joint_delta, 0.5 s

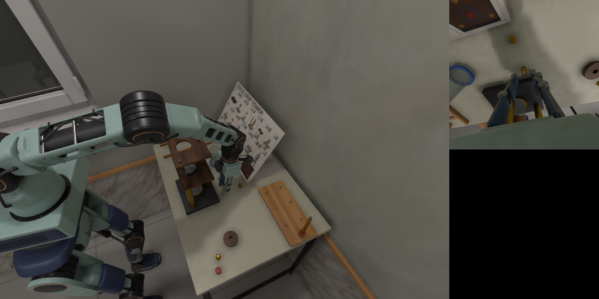R joints 9 73 29 76 -37 52 -159, 556 85 59, -17 -3 -99, 18 -98 -1, 34. Torso joints 441. Base. Camera 472 -429 874, 12 66 -74, 97 -23 -4

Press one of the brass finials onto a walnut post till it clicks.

R493533491479492485501500
